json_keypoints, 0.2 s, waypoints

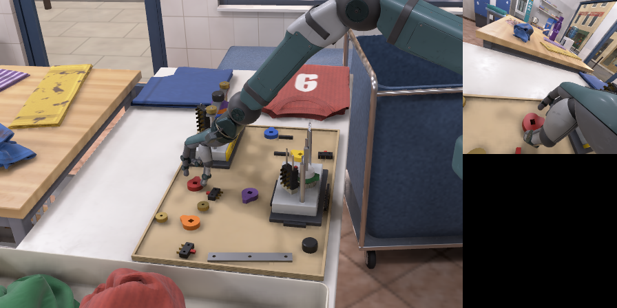R 485 -550 39, 26 8 -96, 26 -96 0, 32, tips 15 15 124, 15 79 126, 6 43 74. Base. Camera 932 547 805, -38 -77 -52, -88 48 -5
{"arm": {"points": [453.7, -559.0, 154.9, 478.5, -525.0, 39.6, 492.1, -574.8, 39.4], "thumb": [15.0, 14.6, 124.4], "index": [14.7, 79.0, 125.8], "middle": [5.9, 43.4, 73.8]}, "base": [0.0, 0.0, 0.000]}

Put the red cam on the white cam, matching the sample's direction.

{"arm": {"points": [454.2, -559.8, 139.7, 479.2, -525.9, 24.4, 492.8, -575.6, 24.3], "thumb": [14.8, 14.1, 124.4], "index": [14.6, 78.8, 125.8], "middle": [5.9, 43.5, 74.0]}, "base": [0.1, 0.0, 0.000]}
